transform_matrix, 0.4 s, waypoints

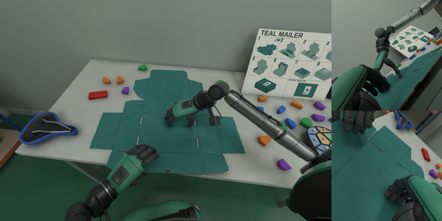R 431 -160 17, 2 -1 -100, 30 95 -1, 62, tips 15 8 125, 20 85 125, 4 85 125, -12 86 122, -28 88 109. L 293 -15 37, 39 -56 -73, -43 59 -69, 54, tips 16 -9 124, 21 -78 125, 4 -80 125, -12 -80 122, -28 -82 109. Base. Head -13 44. Camera 133 -17 509, 61 -16 -78, -22 -97 3
right matrix: -0.953 0.303 0.016 0.431 0.303 0.953 -0.012 -0.160 -0.019 -0.007 -1.000 0.017; gripper: 0.062; thumb: 0.015 0.008 0.125; index: 0.020 0.085 0.125; middle: 0.004 0.085 0.125; ring: -0.012 0.086 0.122; little: -0.028 0.088 0.109
left matrix: -0.814 -0.426 0.395 0.293 -0.581 0.590 -0.561 -0.015 0.006 -0.686 -0.728 0.037; gripper: 0.054; thumb: 0.016 -0.009 0.124; index: 0.021 -0.078 0.125; middle: 0.004 -0.080 0.125; ring: -0.012 -0.080 0.122; little: -0.028 -0.082 0.109
base: 0.000 0.000 0.000
head: -0.225 0.767

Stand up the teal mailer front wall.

right matrix: -0.953 0.303 0.005 0.429 0.303 0.953 -0.032 -0.162 -0.014 -0.029 -0.999 0.009; gripper: 0.064; index: 0.021 0.086 0.125; middle: 0.004 0.088 0.126
left matrix: -0.702 -0.583 0.410 0.329 -0.712 0.572 -0.407 -0.040 0.002 -0.577 -0.816 0.077; gripper: 0.038; thumb: 0.015 -0.010 0.124; index: 0.021 -0.071 0.125; middle: 0.004 -0.071 0.125; ring: -0.012 -0.071 0.122; little: -0.028 -0.073 0.109
